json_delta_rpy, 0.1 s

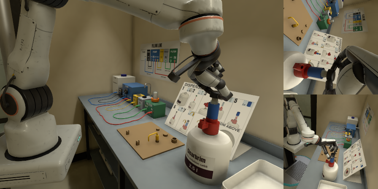R 700 -105 1055, 70 -2 -71, 3 100 0, 17, tips 24 40 155, 24 92 156, 9 64 89, -15 61 80, -31 59 73. Base. Camera 353 -560 1182, 17 96 -24, 99 -17 2

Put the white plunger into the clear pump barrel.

{"arm": {"position": {"x": 0.0, "y": -0.7, "z": -1.3}, "grip": 0.01}}
